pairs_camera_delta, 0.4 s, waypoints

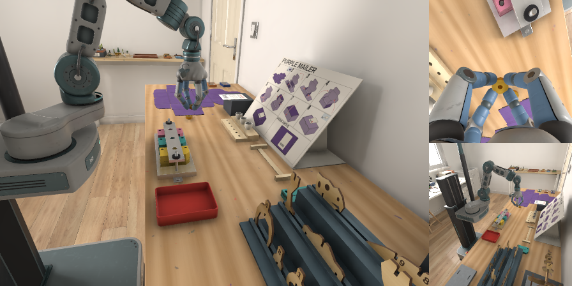R -85 -147 903, -4 88 47, -53 -41 74, 23, tips 0 -21 157, 21 0 157, 0 20 157, -21 0 157. Base. Camera 1186, 5 -89 -46

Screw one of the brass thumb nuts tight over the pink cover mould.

position x=-51 y=+12 z=-77 rotation rx=+1.0 ry=-29.0 rz=-14.5 grip=-15 thumb thumb_x=+0 thumb_y=+9 thumb_z=-4 index index_x=-15 index_y=+0 index_z=-7 middle middle_x=+0 middle_y=-16 middle_z=-8 ring ring_x=+15 ring_y=+0 ring_z=-7 | base forward=+0 left=+0 turn_left=+0.0
